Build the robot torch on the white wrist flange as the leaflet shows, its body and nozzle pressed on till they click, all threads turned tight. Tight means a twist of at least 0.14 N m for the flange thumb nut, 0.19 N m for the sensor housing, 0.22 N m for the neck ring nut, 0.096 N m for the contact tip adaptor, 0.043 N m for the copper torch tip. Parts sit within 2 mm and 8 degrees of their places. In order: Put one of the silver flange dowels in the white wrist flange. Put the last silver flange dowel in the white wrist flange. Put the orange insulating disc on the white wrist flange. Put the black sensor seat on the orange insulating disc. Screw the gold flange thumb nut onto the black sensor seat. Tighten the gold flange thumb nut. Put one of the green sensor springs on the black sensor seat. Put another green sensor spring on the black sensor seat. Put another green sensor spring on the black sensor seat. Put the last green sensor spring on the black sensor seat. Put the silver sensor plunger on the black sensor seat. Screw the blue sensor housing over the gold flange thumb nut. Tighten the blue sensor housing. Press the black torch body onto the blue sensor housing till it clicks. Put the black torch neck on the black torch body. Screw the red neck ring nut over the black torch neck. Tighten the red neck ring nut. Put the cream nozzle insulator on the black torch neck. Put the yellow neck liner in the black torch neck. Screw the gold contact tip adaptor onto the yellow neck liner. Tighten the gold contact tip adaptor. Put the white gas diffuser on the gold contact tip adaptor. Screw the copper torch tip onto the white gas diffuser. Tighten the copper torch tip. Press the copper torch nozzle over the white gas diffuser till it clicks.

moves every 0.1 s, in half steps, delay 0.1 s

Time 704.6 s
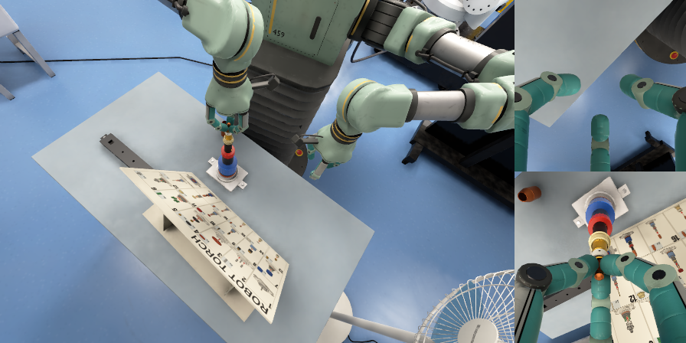C565 R495623332500600500479500402004t500489646i509504646m492505646e441558377 L555641319500600501446499584041t500528646i525486646m475486646e623565318

R498496502498666500500t500512494i484494490m513489491
R499496504498668500500t500513493i483494489m513489490
R501496504498668500500
R501496504500668500500m513488490
R501496504500668500500
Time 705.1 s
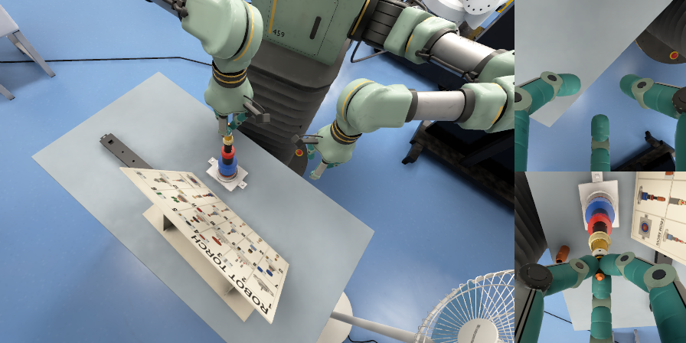C565 R495623332500600500401500483003t500490646i509503646m493506645e440561377 L555641319500600501446499584041t500528646i525486646m475486646e623565318

R498496502500668500500
R500496502498668500500
R499496504498668500500e495528493
R501496504498668500500i483495489m513487490
R501498504500668500500
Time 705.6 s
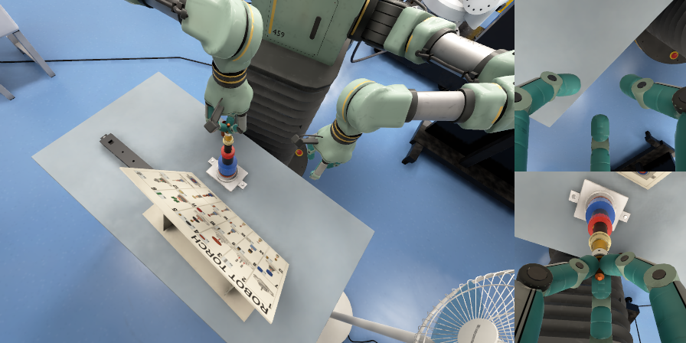C565 R495623332500600500441500581002t500490646i509503646m493505646e440564376 L555641319500600501446499584041t500528646i525486646m475486646e623565318

R501496504500668500500
R500496502500668500500
R501496504500668500500
R501496504500668500500
R501496504500668500500
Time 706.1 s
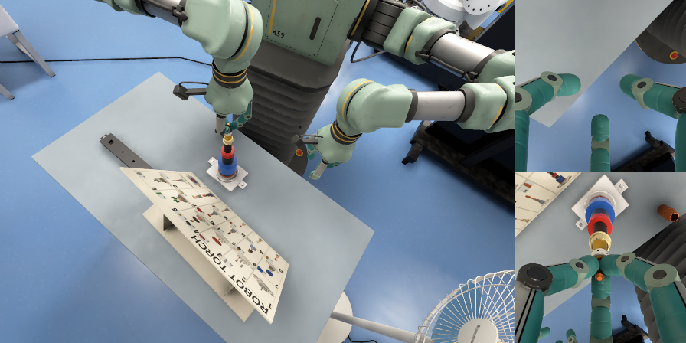C565 R495623332500600500546500589002t500490646i508504645m493505646e439569374 L555641319500600501446499584041t500528646i525486646m475486646e623565319

R501496504500668500500i482496490m513487490
R500496502500668500500
R500496502500666500500e500540488
R498496502500666500500
R498498502500668500500
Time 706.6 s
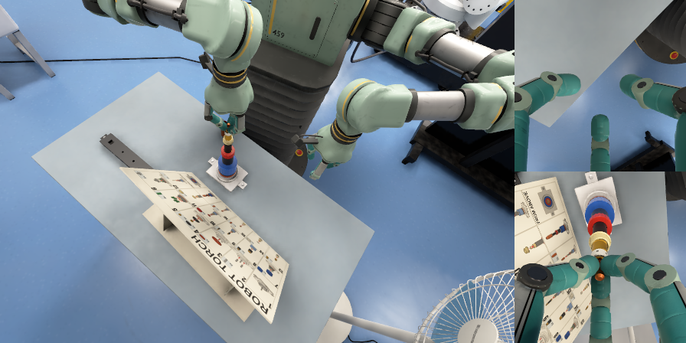C565 R495623332500600500600500499002t500490646i508504645m492505646e439575373 L555641319500600501446499584041t500528646i525486646m475486646e623565319

R498498502500668500500
R501498504500638500500
R501496504500590500500
Rm513486490
Rt500510495i485497492m510487492
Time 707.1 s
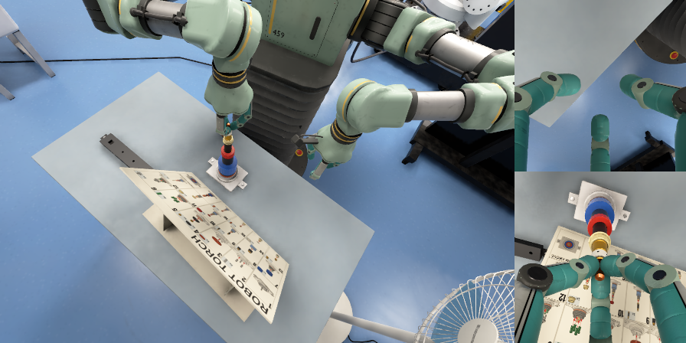C565 R495623332500600500561500421002t500490646i508504645m492505646e439582371 L555641319500600501446499584041t500528646i525486646m475486646e623565318

Rt500508496i488498494m508489493
hold
Rm509491494
R498498502500498500500t500504498i495499497m504495497
R498498502500492500500t500499500i500499500m501500500
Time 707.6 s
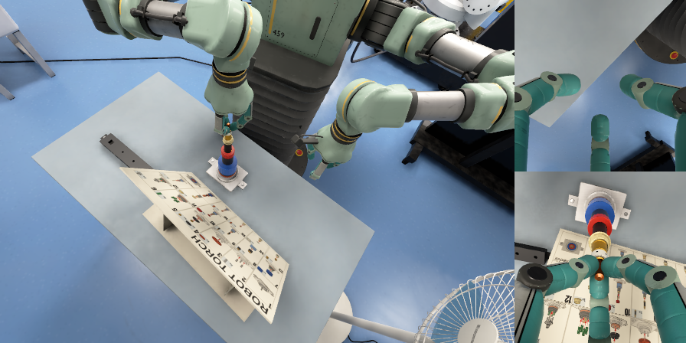C565 R495623333500600500557500418003t500490646i507506645m491504646e439582371 L555641319500600501446499584041t500528646i525486646m475486646e623565318

R498498502500464500500t500498500i502500500m499501500
R499498504500422500500t500497500i503501500m498501500
R499498504500384500500t500497500i503502500m497502500
R501496504500360500500
R500496502500352500500t500499500
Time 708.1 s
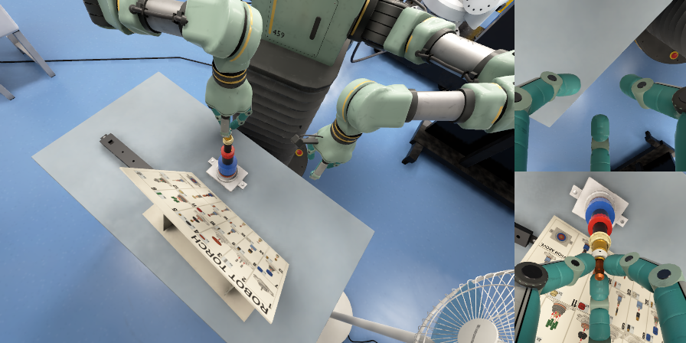C565 R495623333500600500585500447010t500486646i510507646m489506646e439580371 L555641319500600501446499584041t500528646i525486646m475486646e623565318

R500496502500348500500i502501500m498501500
R498498502500348500500t500499500m499501500
R498498502500346498500i502500501m499501500e501478506
R499498504500346498500
R499498504500346500500i501500501
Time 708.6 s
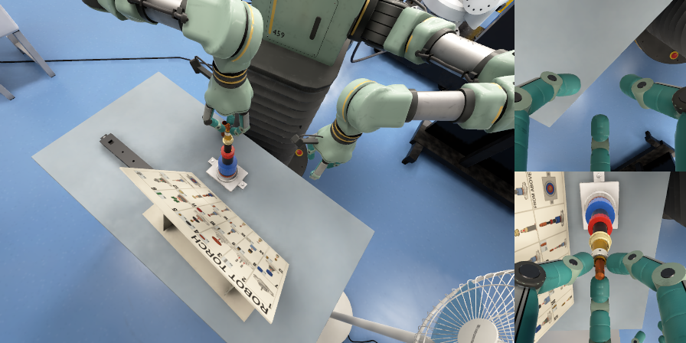C565 R495623332500600500590500543015t500484646i513508646m487507647e439573373 L555641319500600501446499584041t500528646i525486646m475486646e623565318

R499498504500346500500
R501498504500346500500
R500496502500346500500
R500496502500348500500
R500496502500348500500
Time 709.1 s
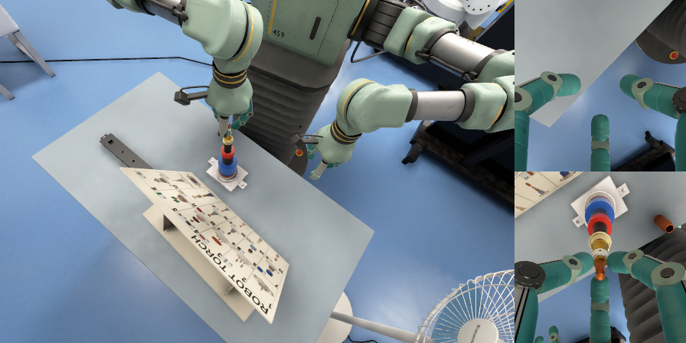C565 R495623333500600500511500599015t500484646i514508647m487508647e439568375 L555641319500600501446499584041t500528646i525486646m475486646e623565318

R500498502500346500500
R498498502500346498500
R499498504500346498500
R499498504500346498500
R499496504500346500500
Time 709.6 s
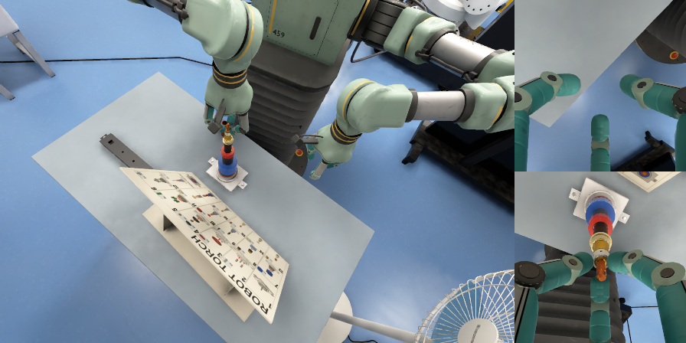C565 R495623332500600500421500562015t500484646i514508647m487508647e440563376 L555641319500600501446499584041t500528646i525486646m475486646e623565318

R498498502500346500500
R500498502500346500500
R500498502500346500500
R501498504500346500500
R499498504500346500500
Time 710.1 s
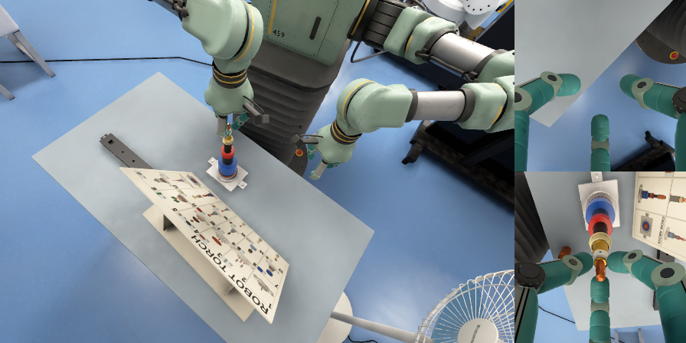C565 R495623332500600500406500465015t500484646i514508647m487508647e441560377 L555641319500600501446499584041t500528646i525486646m475486646e623565318

R498496502500346500500
R498498502500348500500
R500498502500348500500i499499500m501500500
R500498502500372500500t500504500i495497500m504498500
R501498504500408500500
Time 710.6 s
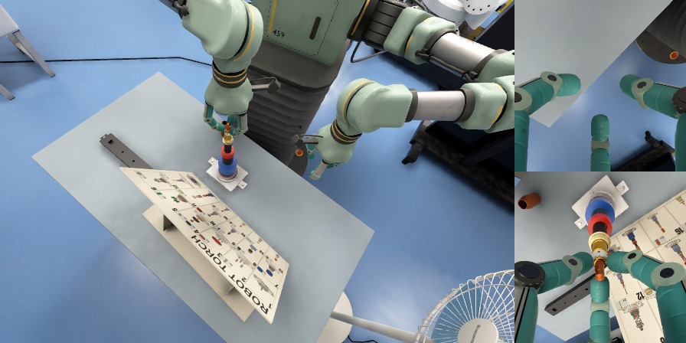C565 R495623332500600500479500402015t500484646i513507647m487508647e441558378 L555641319500600501446499584041t500528646i525486646m475486646e623565318

R499496504500448500500t500505500i495497500m505497500
Rt500505500i495497500m505497500
Rt500501500m501500499
Rt500505497i492496495m507496495
Rt500510494i486492490m514492490
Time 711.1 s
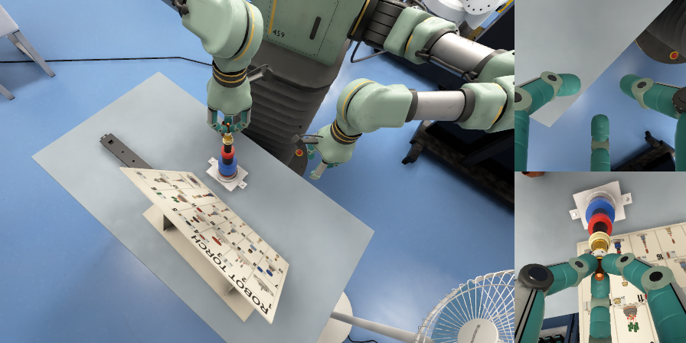C565 R495623333500600500510500401006t500489647i509505648m490506648e442557378 L555641319500600501446499584041t500528646i525486646m475486646e623565318

Rt500512493i485491489m516491490
Rt500509495i488493492m512493493
R500496502500530500500i489494493
R500496502500578500500e495516495
R500496502500624500500
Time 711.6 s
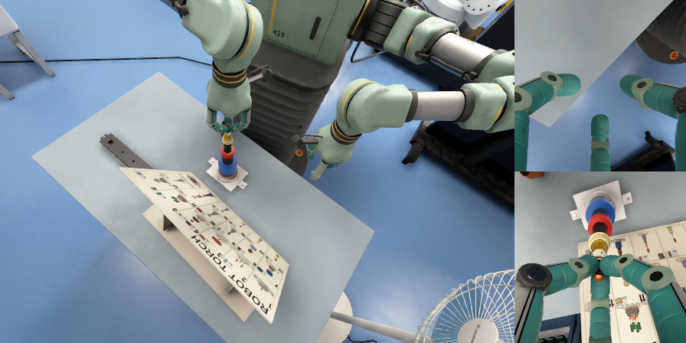C565 R495623333500600500508500400003t500489646i507504646m491505646e442557378 L555641319500600501446499584041t500528646i525486646m475486646e623565318

R500498502500652498500
R499496504500662500500t500510495i487493492m513492492
R499496504498666500500t500511494i485492490m515491490
R499496504498668500500t500513493i484491488m517490489
R501496504498668500500
